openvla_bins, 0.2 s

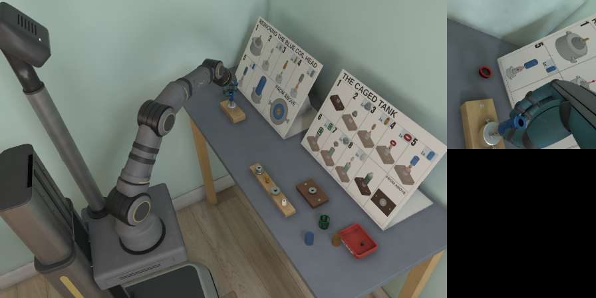R 28 -211 1524, 13 69 71, 48 -67 57, 12, tips 13 25 104, 20 50 105, 5 50 106. Base. Camera 1852, -10 -70 -71

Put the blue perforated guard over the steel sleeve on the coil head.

129 134 135 128 128 128 0 127 126 129 128 129 129 128 128 128 128 128 128
